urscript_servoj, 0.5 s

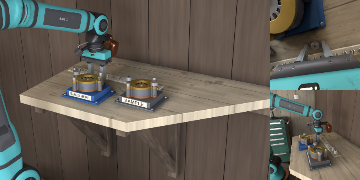R joints 13 -13 122 0 71 -5, 493 -104 16, -1 0 -100, 14 99 0, 44. Camera -925 -918 712, 83 38 -42, 41 -91 -2
servoj([0.2337, -0.2264, 2.1338, -0.0041, 1.2369, -0.0950])
rq_move(153)

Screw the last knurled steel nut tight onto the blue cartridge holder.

servoj([0.2344, -0.2267, 2.1383, -0.0042, 1.2328, -0.0957])
rq_move(227)
